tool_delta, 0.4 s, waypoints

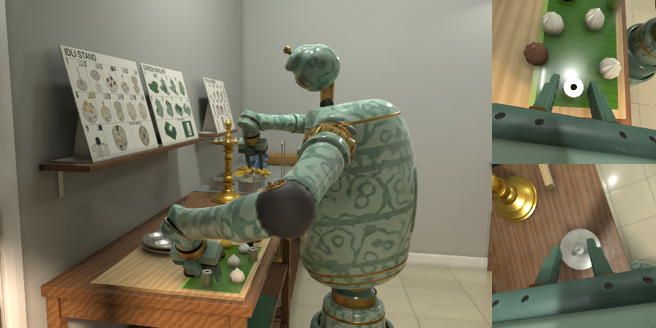R 41 242 1713, 14 88 46, 95 1 -30, 40. L -90 407 983, 20 76 61, 95 0 -31, 44. Base. Camera 448, 0 14 99, 100 -1 0

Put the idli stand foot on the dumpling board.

R491497515500499500496 L512501483499500500503 B500500500
